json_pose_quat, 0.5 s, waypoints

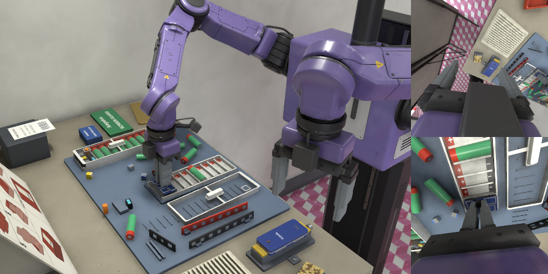R 518 -191 844, 1 1 -100, 4 100 1, 11. L 522 256 1067, 0 0 -100, 27 -96 0, 94. Base. Camera 991 600 1505, -52 -68 -51, -80 61 0
{"right": {"position": [0.518, -0.191, 0.844], "rotation": [0.007, 0.021, 1.000, 0.004], "gripper": 0.011}, "left": {"position": [0.522, 0.256, 1.067], "rotation": [0.001, 0.991, 0.137, -0.001], "gripper": 0.094}, "base": [0.000, 0.000, 0.000]}

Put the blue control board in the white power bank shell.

{"right": {"position": [0.516, -0.192, 0.841], "rotation": [0.064, 0.021, 0.997, 0.031], "gripper": 0.000}}
